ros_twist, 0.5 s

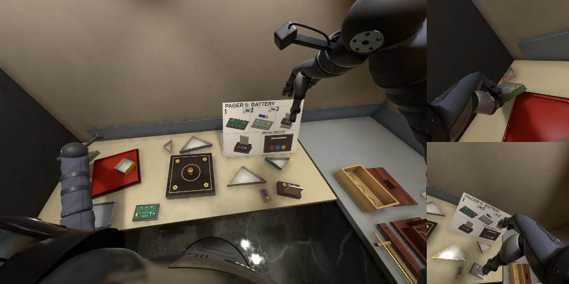R 492 -127 447, 0 0 -100, 100 0 0, 96, tips 15 -12 123, 21 106 124, 4 106 125, -13 107 122, -28 104 102. L 370 693 100, 5 22 -97, -22 -95 -22, 0, tips 15 -40 124, 23 -53 125, 6 -53 125, -10 -41 57, -22 -41 51. Base. Camera 126 15 677, 63 12 -76, 19 -98 0

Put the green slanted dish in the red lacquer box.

right_twist: {linear: {x: 0.000, y: 0.000, z: 0.000}, angular: {x: 0.00, y: 0.00, z: 0.00}}
right_gripper: {position: 0.096}
right_thumb: {thumb_x: 0.000, thumb_y: 0.000, thumb_z: 0.000}
right_index: {index_x: 0.000, index_y: 0.000, index_z: 0.000}
right_middle: {middle_x: 0.000, middle_y: 0.000, middle_z: 0.000}
right_ring: {ring_x: 0.000, ring_y: 0.000, ring_z: 0.000}
right_little: {little_x: 0.000, little_y: 0.000, little_z: 0.000}
left_twist: {linear: {x: 0.069, y: -0.096, z: -0.014}, angular: {x: 0.00, y: 0.00, z: -1.10}}
left_gripper: {position: 0.000}
left_thumb: {thumb_x: 0.000, thumb_y: 0.000, thumb_z: 0.000}
left_index: {index_x: 0.000, index_y: 0.000, index_z: 0.000}
left_middle: {middle_x: 0.000, middle_y: 0.000, middle_z: 0.000}
left_ring: {ring_x: 0.000, ring_y: -0.002, ring_z: -0.002}
left_little: {little_x: -0.001, little_y: -0.002, little_z: 0.000}
cmd_vel: {linear: {x: 0.000, y: 0.000}, angular: {z: 0.000}}
